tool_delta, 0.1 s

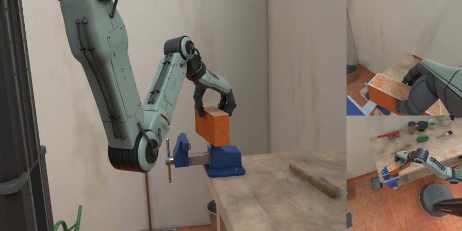R 103 288 1349, -10 93 35, 96 0 27, 42, tips 19 25 149, 27 86 150, 4 86 150, -17 86 146. Camera 524, -1 21 98, 100 6 0

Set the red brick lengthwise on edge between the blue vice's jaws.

R547493513496501508485t504536489i500481495m501489496r501496499
